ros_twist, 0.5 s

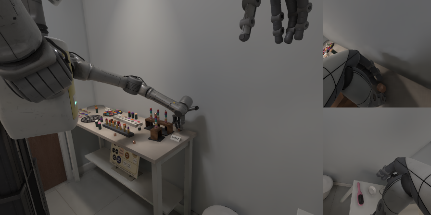R 500 -455 1338, 0 0 -100, 100 0 0, 104, tips 9 -10 133, 25 112 135, 7 113 135, -11 113 131. L 741 275 828, 0 0 -100, -6 -100 0, 28, tips 15 -28 134, 26 -72 135, 7 -73 135, -11 -43 71. Base. Camera 169 -697 1298, 39 88 -27, 91 -42 -2

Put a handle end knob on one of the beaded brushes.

right_twist: {linear: {x: 0.000, y: 0.000, z: 0.000}, angular: {x: 0.00, y: 0.00, z: 0.00}}
right_gripper: {position: 0.104}
right_thumb: {thumb_x: 0.000, thumb_y: 0.000, thumb_z: 0.000}
right_index: {index_x: 0.000, index_y: 0.000, index_z: 0.000}
right_middle: {middle_x: 0.000, middle_y: 0.000, middle_z: 0.000}
right_ring: {ring_x: 0.000, ring_y: 0.000, ring_z: 0.000}
left_twist: {linear: {x: 0.000, y: 0.004, z: -0.020}, angular: {x: 0.00, y: 0.00, z: 0.00}}
left_gripper: {position: 0.021}
left_thumb: {thumb_x: 0.000, thumb_y: -0.005, thumb_z: 0.002}
left_index: {index_x: 0.000, index_y: 0.004, index_z: 0.002}
left_middle: {middle_x: 0.000, middle_y: 0.006, middle_z: 0.002}
left_ring: {ring_x: 0.001, ring_y: 0.000, ring_z: 0.002}
cmd_vel: {linear: {x: 0.000, y: 0.000}, angular: {z: 0.000}}
